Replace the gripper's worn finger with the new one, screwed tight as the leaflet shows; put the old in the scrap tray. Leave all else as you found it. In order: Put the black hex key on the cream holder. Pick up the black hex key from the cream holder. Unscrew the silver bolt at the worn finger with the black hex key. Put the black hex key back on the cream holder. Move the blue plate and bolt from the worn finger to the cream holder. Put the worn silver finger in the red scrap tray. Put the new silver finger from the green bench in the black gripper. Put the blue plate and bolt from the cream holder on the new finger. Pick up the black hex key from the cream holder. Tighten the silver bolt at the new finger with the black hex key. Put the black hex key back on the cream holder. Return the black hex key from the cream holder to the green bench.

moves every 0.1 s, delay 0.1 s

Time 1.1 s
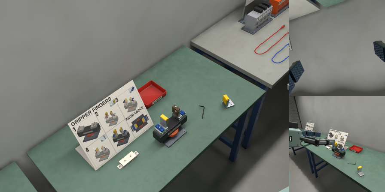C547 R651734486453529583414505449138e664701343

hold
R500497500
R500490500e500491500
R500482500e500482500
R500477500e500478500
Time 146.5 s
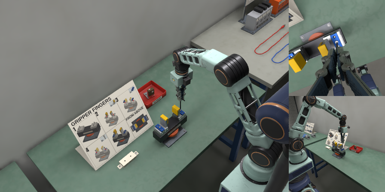C547 R529796523499600502577499564004e564687451

R500499500499443501500
R500500500500444501500
R500500500500445501500
R500500500500445500500e506501506
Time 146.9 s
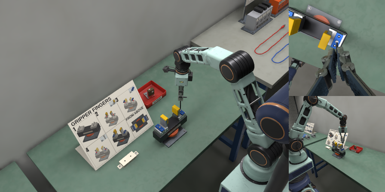C547 R529796523498600500503500600004e570687455

R500500500500443500500
R500500500499443500500
R501500500499444500500
R501500500500446501500
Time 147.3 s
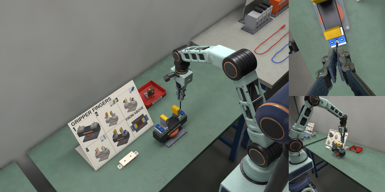C547 R529795523500600499427501568004e573687458

R500501500500459501500
R500501500500475500500
R499502500500489500500
R500501500500497500500
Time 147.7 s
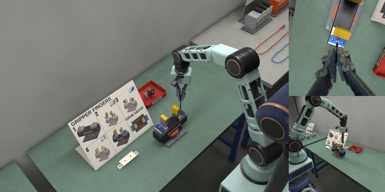C547 R529796523500600498402501522004e576687461

R500501500
hold
hold
hold
R500503500499500501500
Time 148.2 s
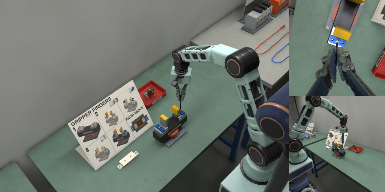C547 R529796523500600498402501521004e576688461

R500507500
R500508500499499500500
R500507500
R500504500
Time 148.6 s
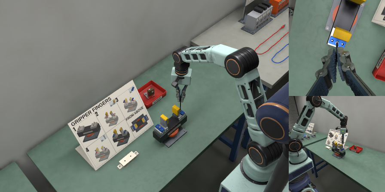C547 R529799523500600497402500520004e576688462

hold
hold
R500500500500519500500
R500500500500538500500
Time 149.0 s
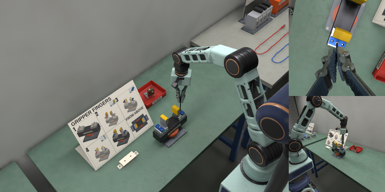C547 R529799523500600497402500520004e575689463

R500500500500544500500
R500500500500543499500
R499500500500543499500
R500500500500544499500e490498491
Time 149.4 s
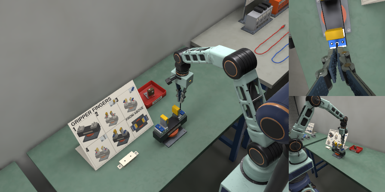C547 R529799523498600498431500572004e573688460

R500500500500544500500
R499500500500544500500
R499500500500544499500
R499500500501542499500
